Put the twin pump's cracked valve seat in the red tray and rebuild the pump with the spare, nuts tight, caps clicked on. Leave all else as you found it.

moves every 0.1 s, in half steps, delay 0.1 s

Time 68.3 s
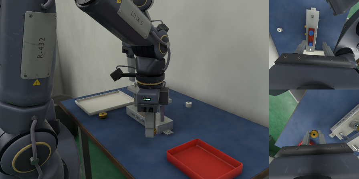C520 R506586393500600500529500596027e468481343 L505559434499600500416499446060e431479446

R496536498500518500500 L509556499
R497520500 L497546500
R498510501 L497532500
R498504501 L497520500
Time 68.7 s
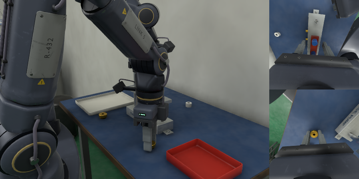C520 R506592393500600500537500593027e471481345 L507569433499600500416499446060e435480445

L498512501
L498504501
hold
hold
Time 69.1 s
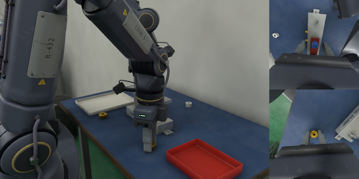C520 R506592393500600500537500593027e471481345 L507571433500600500416500446060e436481444

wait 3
R498498501
L497498502
hold
R498498501
hold
R498498501500500500521 L500500500500500500465
hold
